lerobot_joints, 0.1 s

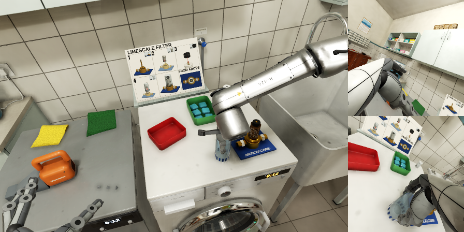R joints 123 8 -106 82 -90 70 -66, 534 178 82, -1 0 -100, 96 -27 0, 55, tips 13 13 134, 25 83 135, 7 86 135, -12 79 131. L joints -46 38 93 138 -106 49 -106, 258 571 338, 96 -7 -28, -18 -89 -41, 104, tips 9 10 133, 25 -112 135, 6 -113 135, -11 -113 131. Torso joints 639. Base. Camera 69 350 663, 75 -1 -66, -10 -99 -10
{"right_j1.pos": 123.1, "right_j2.pos": 8.4, "right_j3.pos": -105.6, "right_j4.pos": 82.0, "right_j5.pos": -90.2, "right_j6.pos": 69.9, "right_j7.pos": -66.1, "right_grip.pos": 53, "right_thumb_x.pos": 12.5, "right_thumb_y.pos": 13.5, "right_thumb_z.pos": 133.9, "right_index_x.pos": 25.4, "right_index_y.pos": 82.9, "right_index_z.pos": 135.3, "right_middle_x.pos": 7.0, "right_middle_y.pos": 86.3, "right_middle_z.pos": 135.3, "right_ring_x.pos": -11.8, "right_ring_y.pos": 79.2, "right_ring_z.pos": 131.1, "left_j1.pos": -46.1, "left_j2.pos": 38.2, "left_j3.pos": 93.3, "left_j4.pos": 137.5, "left_j5.pos": -105.9, "left_j6.pos": 49.4, "left_j7.pos": -106.2, "left_grip.pos": 100, "left_thumb_x.pos": 8.8, "left_thumb_y.pos": 9.9, "left_thumb_z.pos": 133.1, "left_index_x.pos": 24.9, "left_index_y.pos": -112.5, "left_index_z.pos": 134.8, "left_middle_x.pos": 6.5, "left_middle_y.pos": -112.5, "left_middle_z.pos": 135.3, "left_ring_x.pos": -11.4, "left_ring_y.pos": -113.2, "left_ring_z.pos": 131.3, "t1.pos": 639.4, "forward.pos": 0.0, "left.pos": 0.0, "turn_left.pos": 0.0}

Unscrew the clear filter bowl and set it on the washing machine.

{"right_j1.pos": 124.4, "right_j2.pos": 6.6, "right_j3.pos": -105.3, "right_j4.pos": 77.2, "right_j5.pos": -84.4, "right_j6.pos": 77.1, "right_j7.pos": -60.3, "right_grip.pos": 67, "right_thumb_x.pos": 11.6, "right_thumb_y.pos": 7.3, "right_thumb_z.pos": 133.9, "right_index_x.pos": 25.4, "right_index_y.pos": 92.4, "right_index_z.pos": 135.3, "right_middle_x.pos": 7.0, "right_middle_y.pos": 92.5, "right_middle_z.pos": 135.3, "right_ring_x.pos": -11.7, "right_ring_y.pos": 92.5, "right_ring_z.pos": 131.1, "left_j1.pos": -46.1, "left_j2.pos": 38.1, "left_j3.pos": 93.3, "left_j4.pos": 137.5, "left_j5.pos": -105.8, "left_j6.pos": 49.4, "left_j7.pos": -106.3, "left_grip.pos": 100, "left_thumb_x.pos": 8.8, "left_thumb_y.pos": 9.9, "left_thumb_z.pos": 133.1, "left_index_x.pos": 24.9, "left_index_y.pos": -112.5, "left_index_z.pos": 134.8, "left_middle_x.pos": 6.5, "left_middle_y.pos": -112.5, "left_middle_z.pos": 135.3, "left_ring_x.pos": -11.4, "left_ring_y.pos": -113.2, "left_ring_z.pos": 131.3, "t1.pos": 639.4, "forward.pos": -0.1, "left.pos": 0.0, "turn_left.pos": 0.0}
